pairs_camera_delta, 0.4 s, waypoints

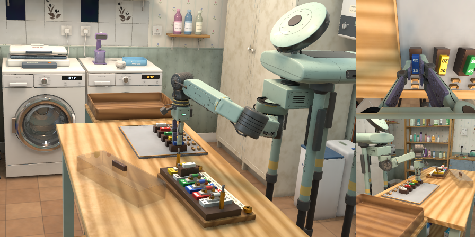R 2 88 1996, -6 96 28, -32 -29 90, 15. Base. Camera 708, 6 -96 -28

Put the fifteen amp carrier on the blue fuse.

position x=+6 y=-39 z=-28 grip=-7 | base forward=+0 left=+0 turn_left=+0.0
